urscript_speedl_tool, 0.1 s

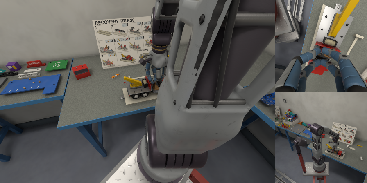R 84 360 421, 0 100 1, -57 -1 82, 2, tips 18 -8 146, 18 9 146, -18 4 146, -18 -7 146. Base. Camera 1271, 0 73 68, 100 0 0

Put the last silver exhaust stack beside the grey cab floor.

speedl(in_tool([0.005, -0.007, 0.017, 0.00, 0.00, 0.00]), a=5)
rq_move(255)
set_thumb([0.000, 0.011, -0.001])
set_index([0.000, -0.030, -0.001])
set_middle([0.000, -0.030, -0.010])
set_ring([0.000, 0.030, -0.010])
set_base([0.000, 0.000, 0.00])
